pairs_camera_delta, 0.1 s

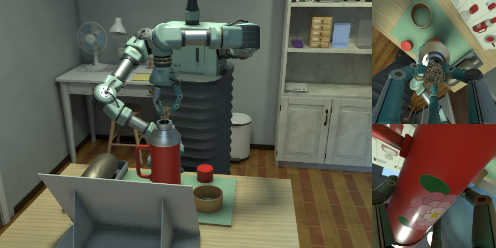R -51 136 1446, 24 35 -90, 97 -9 22, 107, tips 0 -82 144, 37 34 146, -40 34 148. L -73 -52 1358, 1 93 36, -42 34 -84, 36, tips 0 27 145, 22 -13 146, -23 -14 146. Base. Camera 778, -1 -93 -36

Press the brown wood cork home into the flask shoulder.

R: position x=+0 y=-1 z=+0 rotation rx=+0.0 ry=+0.1 rz=-0.2 grip=-15 thumb thumb_x=+0 thumb_y=+56 thumb_z=+2 index index_x=-21 index_y=-39 index_z=-12 middle middle_x=+15 middle_y=-36 middle_z=-8 | L: position x=+0 y=+5 z=+4 grip=-15 thumb thumb_x=+0 thumb_y=-30 thumb_z=-16 index index_x=-37 index_y=+22 index_z=-28 middle middle_x=+39 middle_y=+23 middle_z=-29 | base forward=+0 left=+0 turn_left=+0.0
